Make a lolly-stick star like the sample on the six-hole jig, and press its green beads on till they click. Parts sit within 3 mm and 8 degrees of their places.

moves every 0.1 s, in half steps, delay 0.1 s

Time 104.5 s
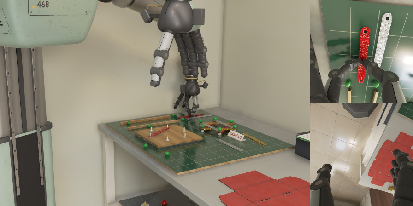C514 R512533449500600500561500579126t500425645i523574647m500574647r477574647e447438420 L544615680500600500547500412000t500511645i523404635m500493647r477404634e527512616

L497484496
L496492499i500501501r500502501
hold
hold
L493486487500496500500
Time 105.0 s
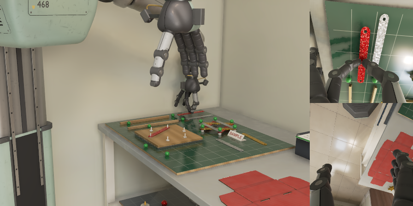C514 R512533449500600500561500579126t500425645i523574647m500574647r477574647e447438420 L544612680500600500547500412000t500511645i523408637m500493647r477409637e528510615

L488472470500492500500
L482458442500488500500
L478452421500484500500e555476411
L474464405500482500500e555458409
L469482400500484500500e546450415
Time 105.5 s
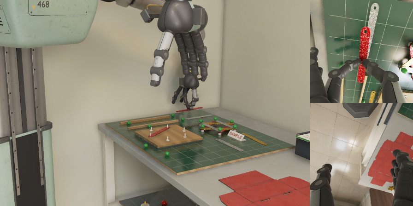C514 R512533449500600500561500579126t500425645i523574647m500574647r477574647e447438420 L541604669500600500555500416000t500511645i523409638m500493647r477409638e538507600

L464494397500484500500e535462413
L464498397498482500500
L466498397498482500500
L468498396498484502500
L468498394500484502500
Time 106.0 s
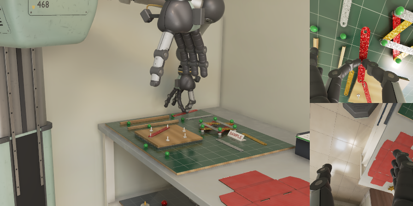C514 R512533449500600500561500579126t500425645i523574647m500574647r477574647e447438420 L533602641500600500567500426000t500511645i523409638m500493647r477409638e546499577

L468498396500482500500
L468498396498484500500e493494407
L469502398498484500500e486498405
L470510402500482500500
L474516413500484500500
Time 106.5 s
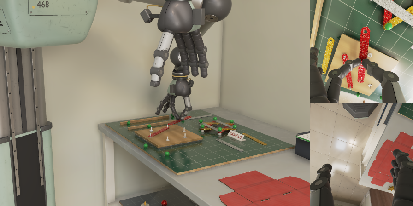C514 R512533449500600500561500579126t500425645i523574647m500574647r477574647e447438420 L525602612500600500578500437000t500511645i523409638m500493647r477409638e546497551

L479518437498486500500
L486516462498488500500
L492510483
hold
hold
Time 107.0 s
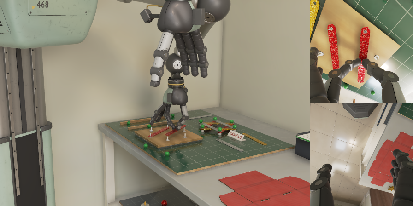C514 R512533449500600500561500579126t500425645i523574647m500574647r477574647e447438420 L521606598500600500585500447000t500511645i523409638m500493647r477409638e542497539

hold
L500500498
L500502498
L498504500
L498508500
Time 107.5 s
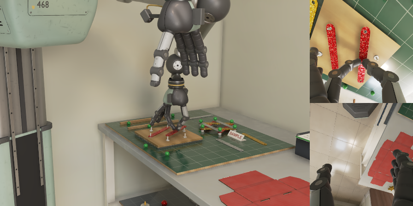C514 R512533449500600500561500579126t500425645i523574647m500574647r477574647e447438420 L521607598500600500585500447000t500511645i523409638m500493647r477409638e542497539

L498514500
L496516501
L496508501
hold
L498498498
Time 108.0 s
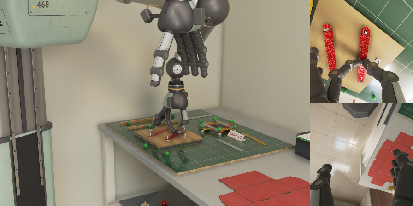C514 R512533449500600500561500579126t500425645i523574647m500574647r477574647e447438420 L521610598499600500585500447000t500511645i523409638m500493647r477409638e542499539

hold
hold
L498500500t500499499i500498498m500502498r500497498
Lt500502500i500492494m500497500r500492495
L496500501t500505500i500490492m500494500r500489492
Li500491493m500493500r500491493
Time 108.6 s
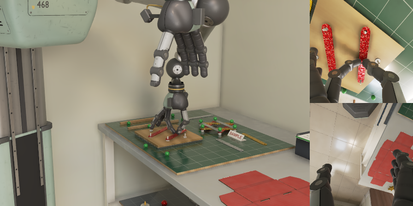C514 R512533449500600500561500579126t500425645i523574647m500574647r477574647e447438420 L521610598500600500585500447001t500511645i523407636m500492646r477406636e542500539

Lm500495500
L498498498i500497498
hold
L496494501
L494484511500506500500
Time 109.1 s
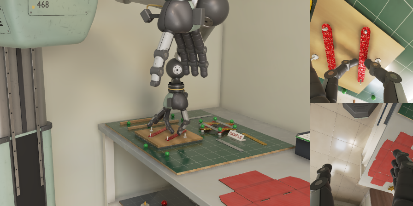C514 R512533449500600500561500579126t500425645i523574647m500574647r477574647e447438420 L521610598500600500585500447012t500515645i523397629m500486646r477398629e542500539

L491476524500514500500
L481474549502522500500
L473478569502526500500
L470486582500526500500
L467494588498526500500
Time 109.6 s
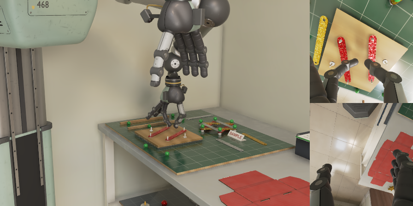C514 R512533449500600500561500579126t500425645i523574647m500574647r477574647e447438420 L518606607499600501576501435012t500516645i523397629m500486646r477398629e544501547

L468498590500526498500e506522597
L469498588500526498500e507500603
L474504571500526500500e501496586
L478508553500524500500
L486512531502518500500
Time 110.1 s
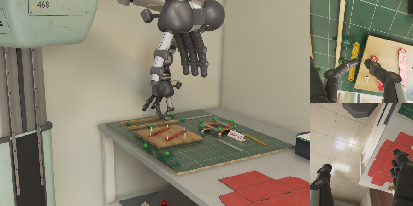C514 R512533449500600500561500579126t500425645i523574647m500574647r477574647e447438420 L511606630500600499558500418012t500516645i523397629m500486646r477398629e545505574

L493514514
L496508503500502500500
hold
hold
hold
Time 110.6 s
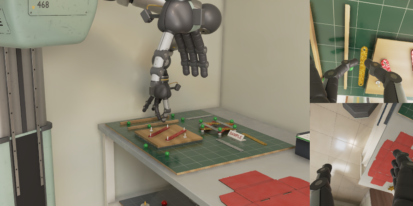C514 R512533449500600500561500579126t500425645i523574647m500574647r477574647e447438420 L509608634500600500551500414012t500516645i523397629m500486646r477398629e544508578

L496510499
L498522498
L498528498
L498528498t500498500m500501500
L498518498t500495500m500504500
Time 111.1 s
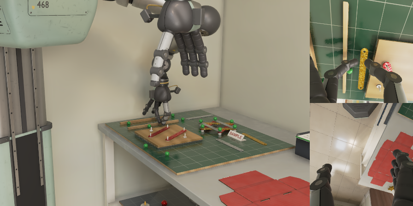C514 R512533449500600500561500579126t500425645i523574647m500574647r477574647e447438420 L509613634500600500551500414012t500516645i523397629m500486646r477398629e543510578

L496510501
Lt500495500m500504500
Lt500501500m500504500
Lt500501500m500504500
Lm500504500
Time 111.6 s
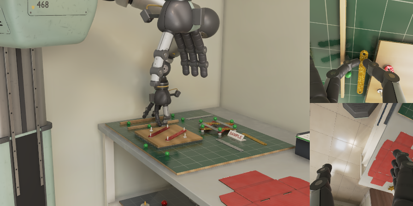C514 R512533449500600500561500579126t500425645i523574647m500574647r477574647e447438420 L509615634500600500551500414004t500512645i523397629m500490646r477398629e542511578

Lm500504500
Lt500497499i500501501m500503498r500501501
Li500503503r500505504
Li500505504r500506505
L498494500i500505504r500506505
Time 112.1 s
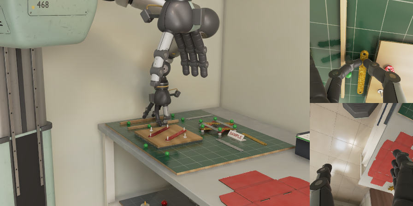C514 R512533449500600500561500579126t500425645i523574647m500574647r477574647e447438420 L509615634500600499551500414001t500513645i523399630m500494645r477400631e542511579

L496488501r500506505
L496482499i500505504r500506504
L498478498i500505504r500504503
L498484498
Li500502501m500503499r500501501
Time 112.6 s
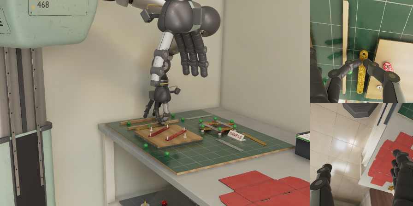C514 R512533449500600500561500579126t500425645i523574647m500574647r477574647e447438420 L509612634500600500551500414001t500512644i523406636m500493645r477408637e543510578

hold
hold
L502486489500508500500i500501501
L508472472500518500500
L519462445500526500500
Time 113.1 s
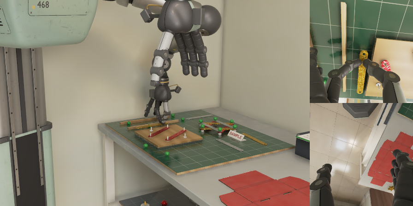C514 R512533449500600500561500579126t500425645i523574647m500574647r477574647e447438420 L510610633500600500547500412001t500512644i523408637m500493645r477409638e543509577

L529460423500530500500
L534472409500532500500i500499499
L537488402500530500500
L537496402500530500500
L537500402500532500500i500501500
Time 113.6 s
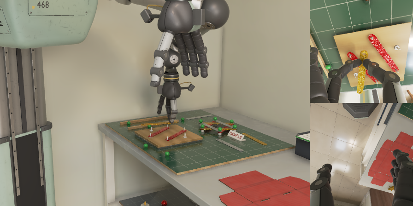C514 R512533449500600500561500579126t500425645i523574647m500574647r477574647e447438420 L519603610499600500521500402001t500512644i523408637m500493645r477409638e545502553

L530504420500532500500
L522508438500528498500
L511512463498518498500
L503512485500510500500
L500508498500504500500e498498492
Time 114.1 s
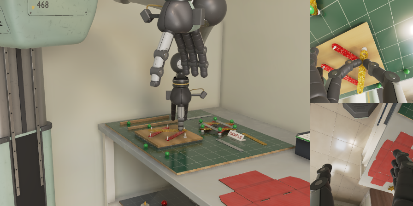C514 R512533449500600500561500579126t500425645i523574647m500574647r477574647e447438420 L525605594500600500498500400001t500512644i523409638m500493645r477409638e538499531

hold
L498498500
L498498498
hold
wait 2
L498500498
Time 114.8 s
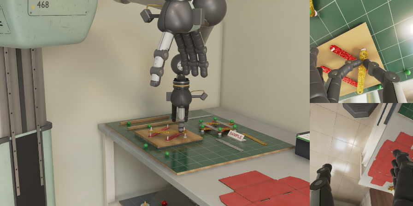C514 R512533449500600500561500579126t500425645i523574647m500574647r477574647e447438420 L526606594500600500497500400001t500512644i523409638m500493645r477409638e538499531

L498504498
L498508500
L496512501
L496512501
L496508499
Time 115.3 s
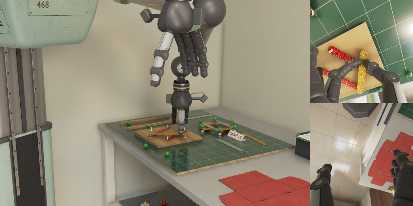C514 R512533449500600500561500579126t500425645i523574647m500574647r477574647e447438420 L526609594500600500497500400001t500512644i523409638m500493645r477409638e538501531

L498502498
hold
hold
L498500500
Lt500499500i500497498m500500499r500497498
Lt500502500i500493495m500496500r500492494
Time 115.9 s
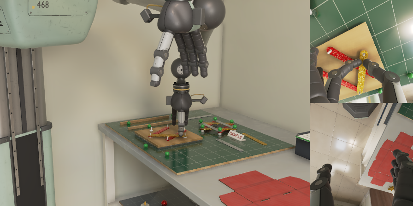C514 R512533449500600500561500579126t500425645i523574647m500574647r477574647e447438420 L526610593500600500497500400001t500512644i523409638m500493645r477409638e537502531

Lt500503500i500489492m500493501r500490492
Lr500492493
Lt500503500r500495495
hold
L498496500500502500500i500499499
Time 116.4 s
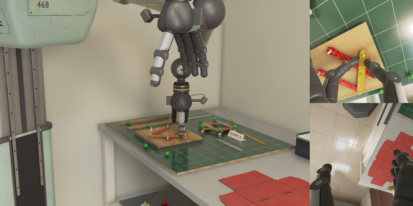C514 R512533449500600500561500579126t500425645i523574647m500574647r477574647e447438420 L526610594500600500497500400010t500515645i523398630m500487646r477399630e537502531

L508486500500510500500
L522474499500520500500
L545470499500528500500
L565474499500534500500
L579484498500538500500
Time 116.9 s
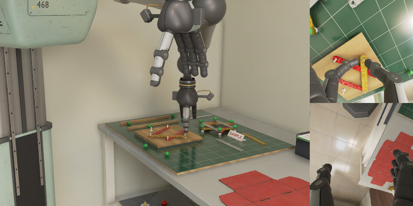C514 R512533449500600500561500579126t500425645i523574647m500574647r477574647e447438420 L535604594500600500477500403011t500516645i523398629m500487646r477398629e538498529

L586494499500538500500
L588498500500538500500
L588498500500536498500
L586496501500536498500e510496520
L588496500500538498500e511498524
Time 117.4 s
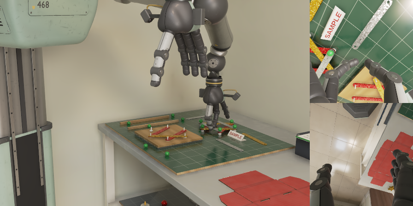C514 R512533449500600500561500579126t500425645i523574647m500574647r477574647e447438420 L557604594499600500447499415011t500516645i523398629m500487646r477398629e539498532

L588496500500538498500e512502530
L586498499500536500500e514502536
L589498498502536500500
L589500498500538498500
L582506499500536498500
